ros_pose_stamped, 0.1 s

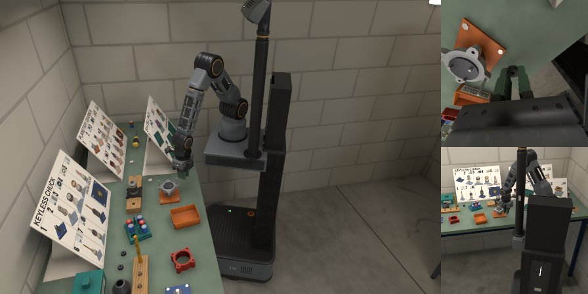R 249 312 76, 3 -1 -100, -32 -95 0, 16. Base. Camera -89 1348 915, 13 -83 -54, -99 -16 1
pose: {position: {x: 0.2489, y: 0.3121, z: 0.0759}, orientation: {x: 0.986, y: -0.164, z: 0.016, w: 0.002}}
gripper: {position: 0.0158}
base: {forward: 0.0000, left: 0.0000, turn_left: 0.000}

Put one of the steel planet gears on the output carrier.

pose: {position: {x: 0.2555, y: 0.3128, z: 0.0869}, orientation: {x: 0.947, y: -0.320, z: 0.016, w: 0.005}}
gripper: {position: 0.0000}
